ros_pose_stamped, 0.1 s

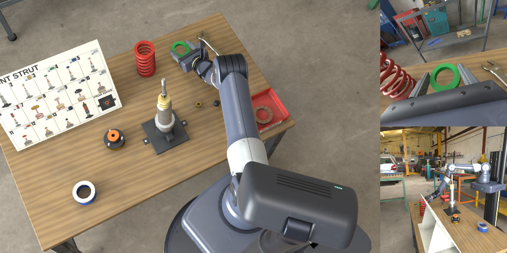R 715 -287 60, 92 -7 -38, -7 -100 1, 70. Base. Camera -39 360 1584, 28 -28 -92, -64 -77 4
pose: {position: {x: 0.7150, y: -0.2866, z: 0.0604}, orientation: {x: 0.829, y: -0.027, z: 0.558, w: 0.022}}
gripper: {position: 0.0703}
base: {forward: 0.0000, left: 0.0000, turn_left: 0.000}

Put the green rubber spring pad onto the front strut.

pose: {position: {x: 0.6946, y: -0.2605, z: 0.1065}, orientation: {x: 0.830, y: -0.012, z: 0.558, w: 0.012}}
gripper: {position: 0.0693}
base: {forward: 0.0000, left: 0.0001, turn_left: 0.000}
